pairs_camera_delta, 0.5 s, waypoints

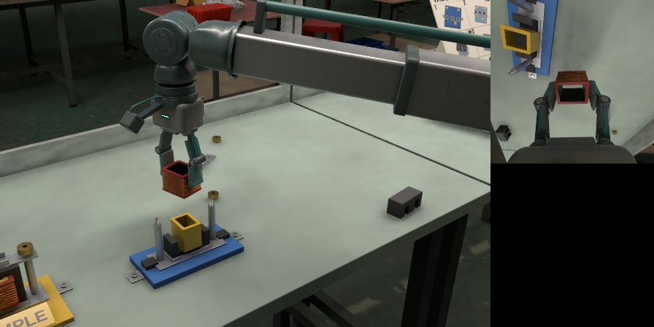R -108 16 901, 0 90 44, -79 -27 55, 52. Base. Camera 1303, 0 -90 -44

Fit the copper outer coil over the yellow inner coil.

position x=+16 y=+10 z=-110 rotation rx=-0.1 ry=+14.2 rz=+6.6 grip=-5
